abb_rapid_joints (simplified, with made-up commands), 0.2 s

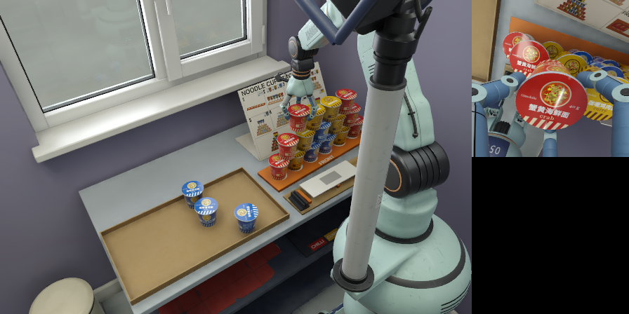R joints 12 28 101 1 47 88, 496 -108 267, 1 -1 -100, -18 -98 1, 69, tips 0 -41 146, 37 22 146, -38 21 146. Torso joints 322. Base. Camera -333 659 1014, 65 -39 -65, -55 -84 -4
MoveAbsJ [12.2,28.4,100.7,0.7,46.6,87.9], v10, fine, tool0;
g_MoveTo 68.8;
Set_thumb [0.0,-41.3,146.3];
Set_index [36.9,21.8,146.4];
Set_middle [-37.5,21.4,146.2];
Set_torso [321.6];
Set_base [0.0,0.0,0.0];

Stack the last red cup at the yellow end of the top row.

MoveAbsJ [12.1,30.1,101.2,0.7,44.3,87.9], v100, fine, tool0;
g_MoveTo 53.9;
Set_thumb [0.0,-31.8,144.7];
Set_index [24.9,13.8,143.4];
Set_middle [-23.5,15.4,143.2];
